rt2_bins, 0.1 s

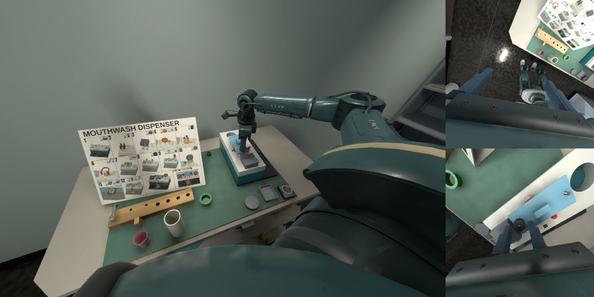R 461 -412 187, 0 0 -100, 76 -65 0, 35. L 393 278 620, 0 0 -100, 0 -100 0, 110. Base. Head -35 42. Camera 98 -48 621, 61 -43 -67, -57 -82 0

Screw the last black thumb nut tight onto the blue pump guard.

0 128 128 143 128 128 128 174 128 128 128 128 128 128 0 128 128 128 128 128
